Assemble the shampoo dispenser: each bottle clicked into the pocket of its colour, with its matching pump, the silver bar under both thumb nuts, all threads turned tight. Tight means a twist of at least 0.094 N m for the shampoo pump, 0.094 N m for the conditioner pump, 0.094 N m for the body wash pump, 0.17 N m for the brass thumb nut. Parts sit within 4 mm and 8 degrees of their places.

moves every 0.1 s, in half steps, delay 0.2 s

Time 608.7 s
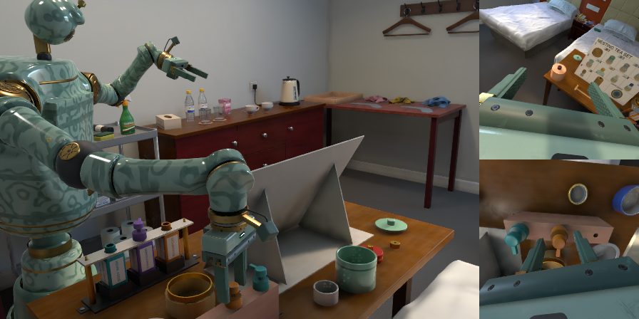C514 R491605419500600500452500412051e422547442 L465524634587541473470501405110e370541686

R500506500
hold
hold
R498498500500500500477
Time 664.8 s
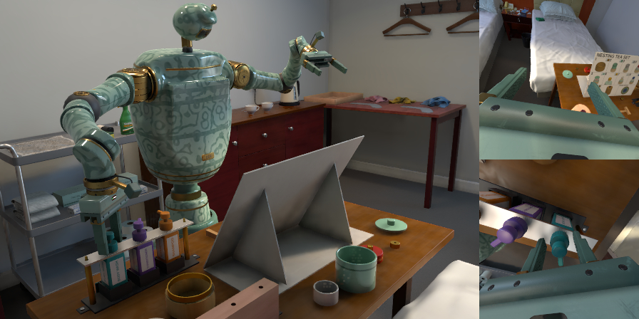C514 R424601461500600501476501403048e395533526 L584524635544541420412501452110e552541740

hold
hold
hold
R500486502
R500468502
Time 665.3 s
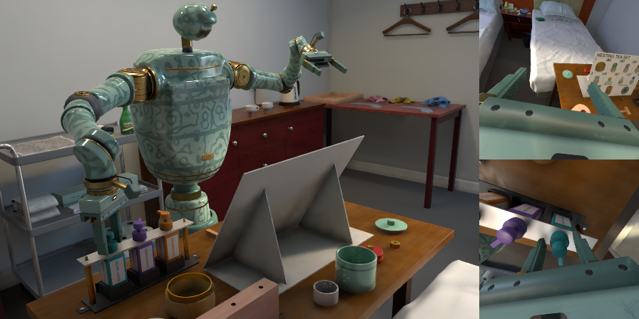C514 R425601461500600502475502403048e395533526 L584524635544541420412501452110e552541740

R500440500
R506422503500494498494
R527426521500468498500
R554446541500440500500
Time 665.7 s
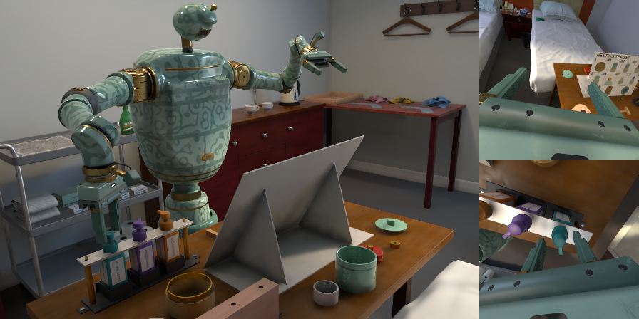C514 R425592461500600501475501403047e394530526 L584524635544541420412501452110e552541740

R572466554500422500500
R579482560500414500500
R579490560500412500500
R579494562500410498500
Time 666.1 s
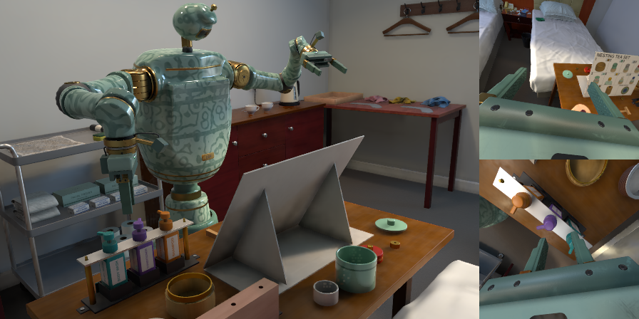C514 R435582469500600501514501401042e391526526 L584524635544541420412501452110e552541740

R577504559500410498500
R578516557500410500500e529506495
R574530555502410500500
R570542554502410500500
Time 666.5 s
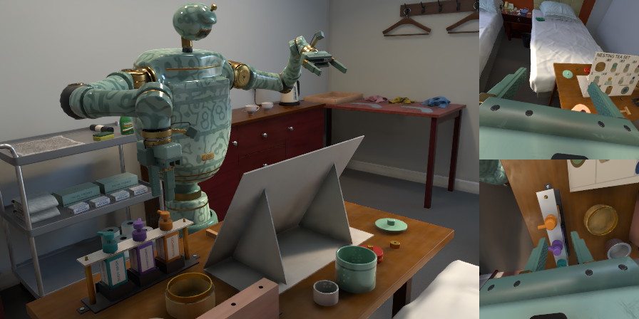C514 R454581483500600500578500437042e394527526 L584524635544541420412501452110e552541740

R567552551500410500500
R567558551500410498500
R565562549500410498500
R565564549500410500500
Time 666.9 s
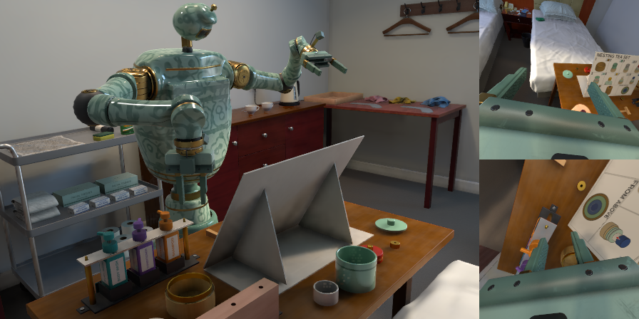C514 R469591495499600500600501500042e402532525 L584524635544541420412501452110e552541740

R563564547498412500500
R560562544498418498500
R543560533500440498500
R525560520500462500500
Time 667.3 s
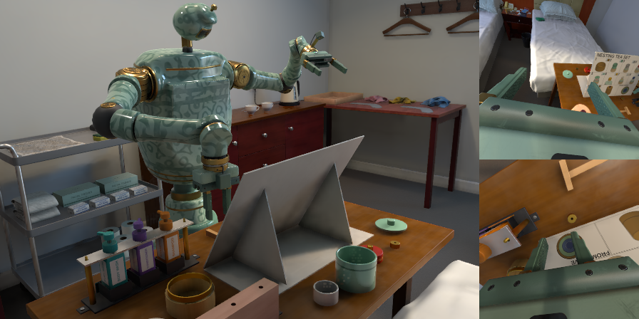C514 R483605505499600500579500562042e413541526 L584524635544541420412501452110e552541740

R511544508498482500500
R502526502
R500512502
hold
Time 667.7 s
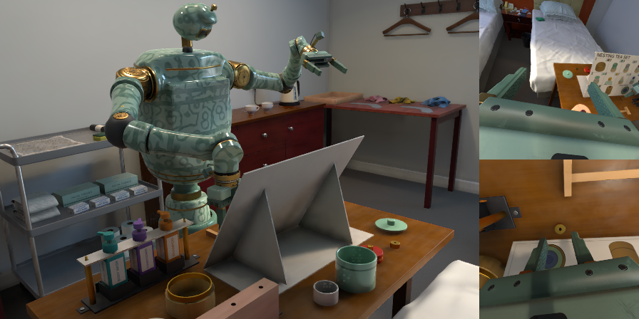C514 R488616509500600500561500579042e419548528 L584524635544541420412501452110e552541740

hold
hold
R498510500
R500526500
R500542500
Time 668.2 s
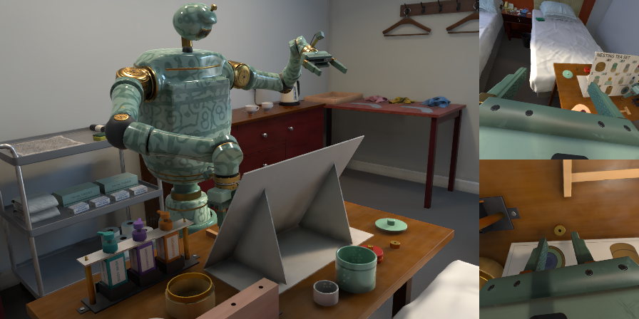C514 R488617509500600500561500579042e419549528 L584524635544541420412501452110e552541740

R500548500500502502500
R500540502
R500526502498500500500
R498512500
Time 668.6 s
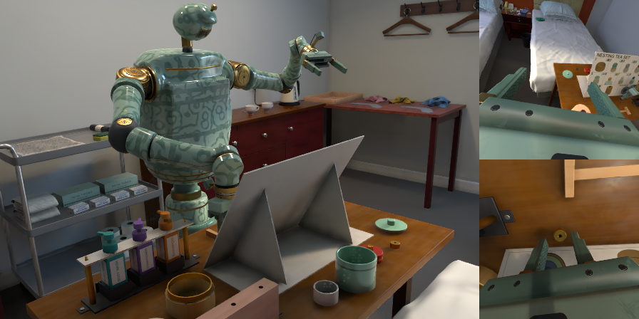C514 R488624509500600500561500579042e421553530 L584524635544541420412501452110e552541740

hold
hold
R500498500500500500478
hold
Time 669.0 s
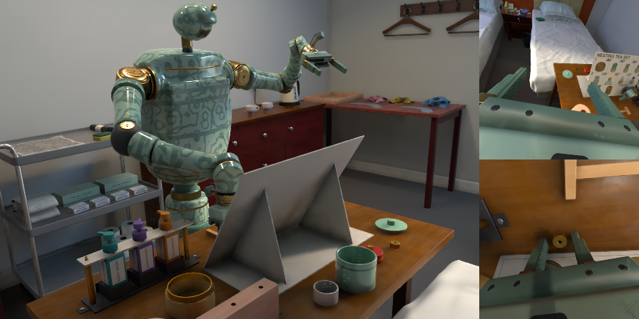C514 R488629509499600499561501579042e421555531 L584524635544541420412501452110e552541740

hold
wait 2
R500498502500500500495
hold
hold
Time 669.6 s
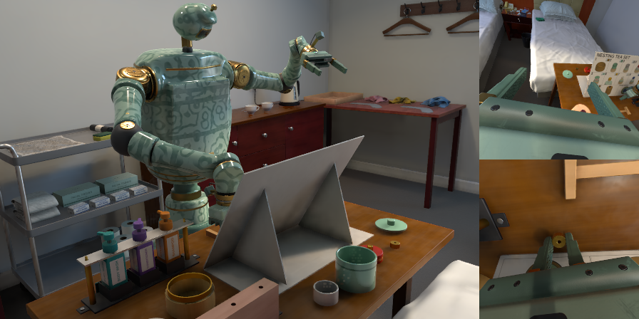C514 R488629509499600499561501579024e421555531 L584524635544541420412501452110e552541740

hold
R500488500
R498474500
R494450499
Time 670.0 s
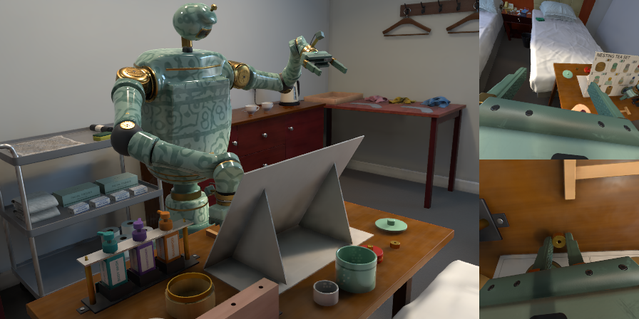C514 R488629510499600499561501579024e421554531 L584524635544541420412501452110e552541740

R488430500
R474420498
R456418497
R448420498
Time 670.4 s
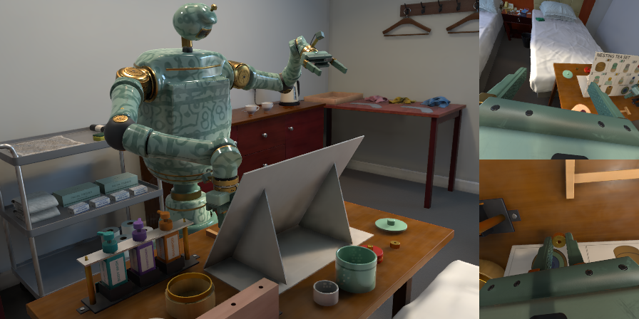C514 R487619509500600499561501579024e418550528 L584524635544541420412501452110e552541740

R448424498
R456438497
R466450498
R476466498
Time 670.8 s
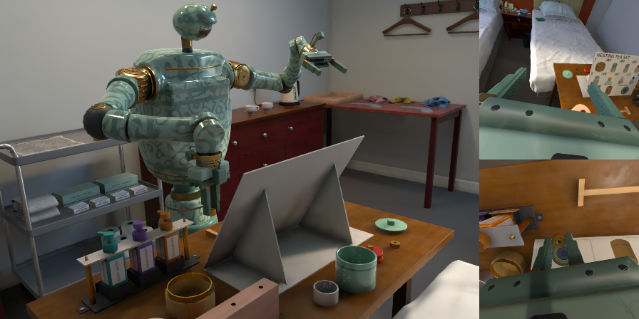C514 R476601508500600499561501579024e407541526 L584524635544541420412501452110e552541740

R484478499
hold
hold
R500498500
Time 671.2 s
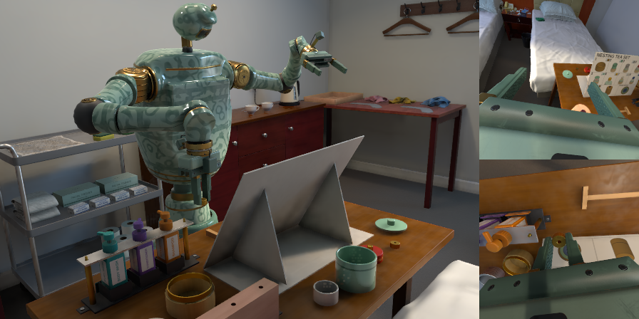C514 R471594508499600499561501579024e401537525 L584524635544541420412501452110e552541740

hold
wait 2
B500501499
B499503496
B499507491
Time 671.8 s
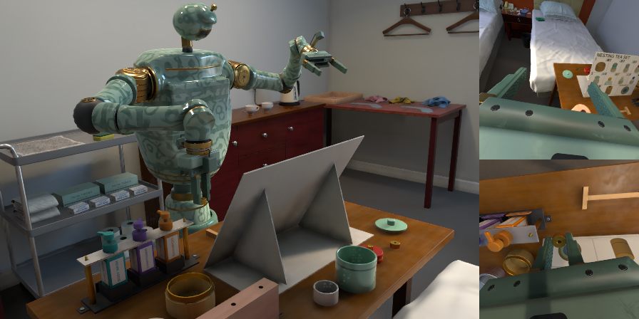C514 R471594508499600499561501579024e401537525 L584524635544541420412501452110e552541740

B498511485
B497515480
B497519476
B496523471
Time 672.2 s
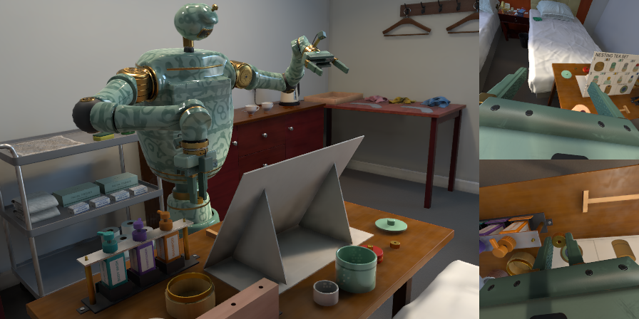C514 R468594510499600499564501577024e399537529 L586524633541541419411501455110e556541739

B496526466
B495529462
B495532459
B495536454
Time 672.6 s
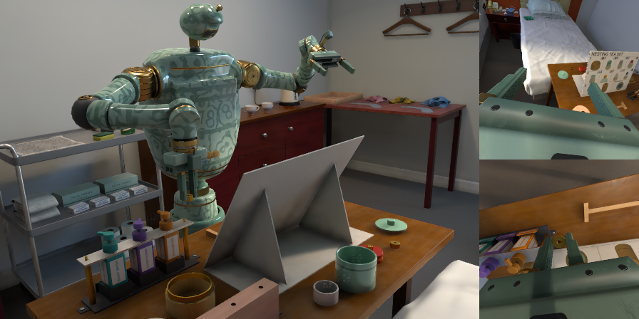C514 R461594516499600499571501571024e394537541 L589524629533541415407501464110e568541737

B494538451
B494541447
B494544443
B493546440
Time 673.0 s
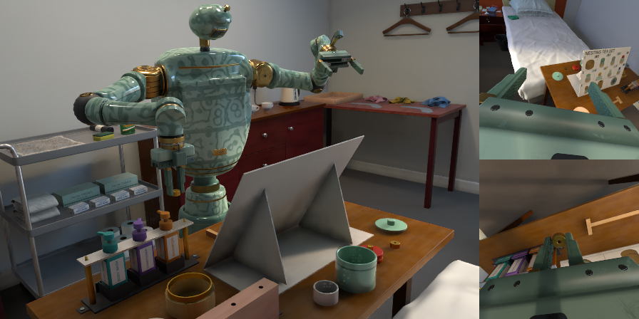C514 R452594526499600499579501562024e388537560 L593524622523541412403501475110e587541731

B493548438
B493551435
B493552433
B493553431
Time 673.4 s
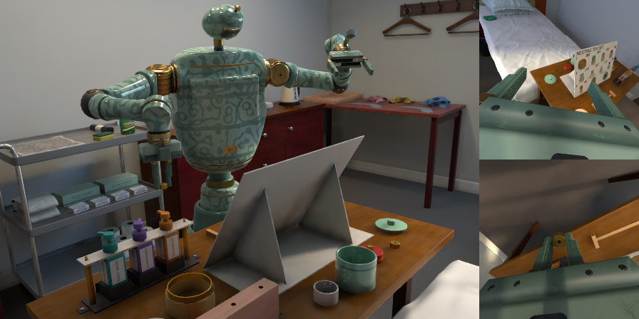C514 R441594541499600500589501547024e384537587 L596524611507541409400501493110e610541719

B493554430
B493555430
B493556428
B493556428
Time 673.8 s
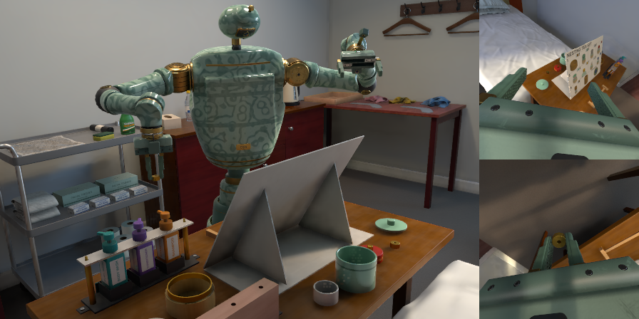C514 R431594564499600500597501525024e386537617 L598524596485541410401501516110e634541700

B492557427
B492556427
B493555429
B493554430
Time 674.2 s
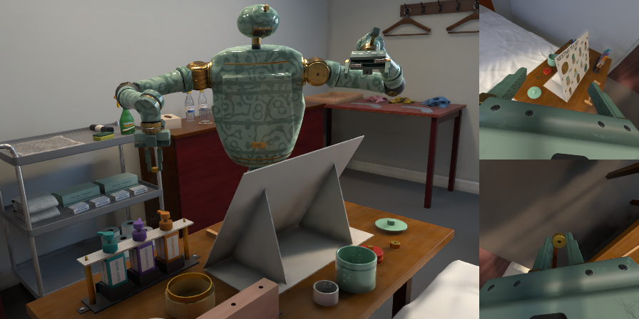C514 R427594588499600500600501503024e394537649 L597524582466541415407501537110e655541676

B493553432
B493552433
B493551435
B493549437
